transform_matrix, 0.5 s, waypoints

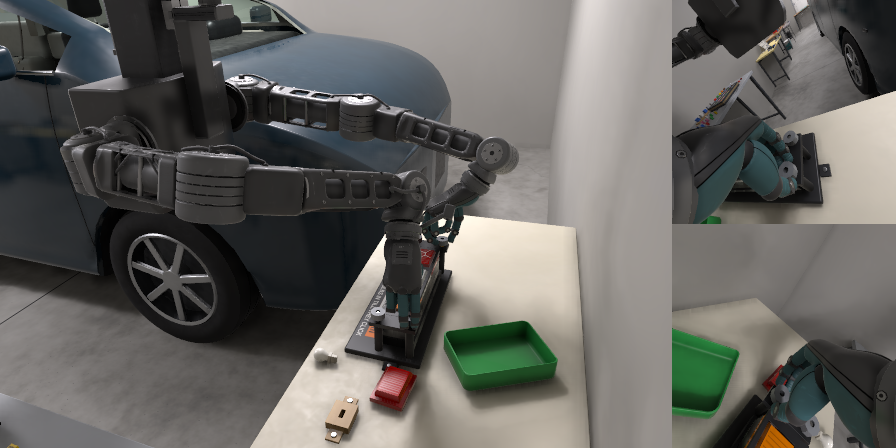R 599 -170 966, 1 0 -100, 19 -98 0, 23, tips 15 26 124, 24 64 125, 7 63 126, -10 41 66. L 599 130 967, -1 0 -100, 91 41 -1, 21, tips 15 -27 125, 24 -62 126, 7 -63 125, -10 -40 66. Base. Camera 770 -866 1517, -36 82 -45, 93 37 -6
right matrix: 0.981 0.195 0.011 0.599 0.195 -0.981 0.005 -0.170 0.012 -0.002 -1.000 0.966; gripper: 0.023; thumb: 0.015 0.026 0.124; index: 0.024 0.064 0.125; middle: 0.007 0.063 0.126; ring: -0.010 0.041 0.066
left matrix: -0.414 0.910 -0.007 0.599 0.910 0.414 0.000 0.130 0.003 -0.006 -1.000 0.967; gripper: 0.021; thumb: 0.015 -0.027 0.125; index: 0.024 -0.062 0.126; middle: 0.007 -0.063 0.125; ring: -0.010 -0.040 0.066
base: 0.000 0.000 0.000

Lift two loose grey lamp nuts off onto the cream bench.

right matrix: 0.386 0.923 0.013 0.600 0.923 -0.386 -0.004 -0.170 0.002 0.014 -1.000 0.966; gripper: 0.004; thumb: 0.016 0.036 0.122; index: 0.023 0.059 0.123; middle: 0.006 0.057 0.123; ring: -0.010 0.041 0.060
left matrix: -0.944 0.330 -0.005 0.599 0.330 0.944 0.002 0.131 0.005 0.000 -1.000 0.967; gripper: 0.004; thumb: 0.017 -0.041 0.121; index: 0.023 -0.054 0.123; middle: 0.006 -0.057 0.123; ring: -0.010 -0.040 0.061
